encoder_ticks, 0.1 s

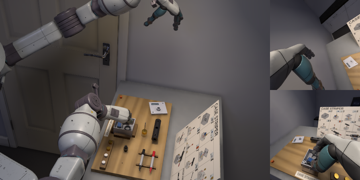R joints 133 48 -93 124 54 -68 116, 728 -27 111, 14 51 -85, 94 -33 -4, 22, tips 22 37 152, 33 79 154, 9 80 153. L joints 149 12 -67 38 53 -105 9, 940 195 477, -16 34 -93, -99 -4 16, 119, tips 21 14 152, 30 -130 154, 6 -130 154. Torso joints 295. Base. Camera 548 -1090 1157, 17 76 -63, 98 -17 6
3563,2590,985,3463,2661,1277,3368,22,22,37,152,33,79,154,9,80,153,3746,2182,1289,2476,2649,851,2154,119,21,14,152,30,-130,154,6,-130,154,295,0,0,2048

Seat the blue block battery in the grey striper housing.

3559,2582,984,3459,2655,1272,3373,18,22,42,151,33,77,153,9,78,153,3747,2181,1288,2475,2649,851,2154,119,21,13,152,30,-130,154,6,-130,154,295,0,0,2048
